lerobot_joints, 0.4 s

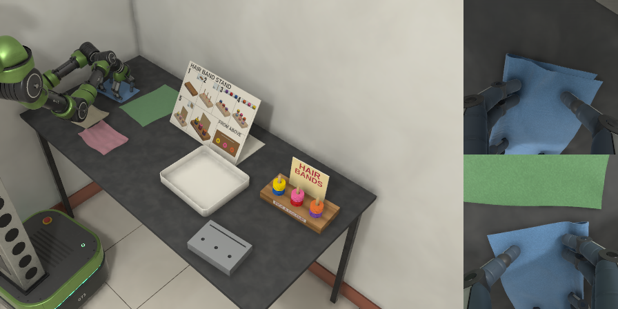R joints -22 34 66 -19 -65 -149, 693 -7 799, -1 0 -100, -99 10 1, 56, tips 0 -37 146, 12 37 146, -12 36 147. L joints -12 29 74 -16 -67 -155, 692 119 797, -2 0 -100, 98 19 -2, 54, tips 0 36 145, 12 -35 146, -12 -36 146. Torso joints 550. Base. Camera -586 -1556 2214, 59 42 -69, 58 -82 0
{"right_j1.pos": -22.2, "right_j2.pos": 34.1, "right_j3.pos": 65.8, "right_j4.pos": -19.3, "right_j5.pos": -64.9, "right_j6.pos": -149.1, "right_grip.pos": 45, "right_thumb_x.pos": 0.0, "right_thumb_y.pos": -37.2, "right_thumb_z.pos": 146.1, "right_index_x.pos": 11.5, "right_index_y.pos": 36.6, "right_index_z.pos": 146.4, "right_middle_x.pos": -11.5, "right_middle_y.pos": 36.0, "right_middle_z.pos": 146.8, "left_j1.pos": -12.0, "left_j2.pos": 28.8, "left_j3.pos": 74.5, "left_j4.pos": -15.8, "left_j5.pos": -67.1, "left_j6.pos": -155.5, "left_grip.pos": 43, "left_thumb_x.pos": 0.0, "left_thumb_y.pos": 35.8, "left_thumb_z.pos": 144.7, "left_index_x.pos": 11.5, "left_index_y.pos": -34.9, "left_index_z.pos": 146.4, "left_middle_x.pos": -11.5, "left_middle_y.pos": -36.5, "left_middle_z.pos": 146.3, "t1.pos": 549.9, "forward.pos": 0.0, "left.pos": 0.0, "turn_left.pos": 0.0}

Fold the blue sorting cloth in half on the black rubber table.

{"right_j1.pos": -22.4, "right_j2.pos": 34.0, "right_j3.pos": 65.5, "right_j4.pos": -18.6, "right_j5.pos": -64.9, "right_j6.pos": -150.3, "right_grip.pos": 43, "right_thumb_x.pos": 0.0, "right_thumb_y.pos": -35.5, "right_thumb_z.pos": 146.3, "right_index_x.pos": 11.5, "right_index_y.pos": 36.4, "right_index_z.pos": 146.8, "right_middle_x.pos": -11.5, "right_middle_y.pos": 36.4, "right_middle_z.pos": 146.9, "left_j1.pos": -11.9, "left_j2.pos": 27.8, "left_j3.pos": 75.9, "left_j4.pos": -16.4, "left_j5.pos": -67.8, "left_j6.pos": -154.4, "left_grip.pos": 45, "left_thumb_x.pos": 0.0, "left_thumb_y.pos": 37.0, "left_thumb_z.pos": 145.8, "left_index_x.pos": 11.5, "left_index_y.pos": -36.8, "left_index_z.pos": 146.4, "left_middle_x.pos": -11.5, "left_middle_y.pos": -37.2, "left_middle_z.pos": 146.5, "t1.pos": 549.7, "forward.pos": -0.1, "left.pos": 0.0, "turn_left.pos": 0.0}
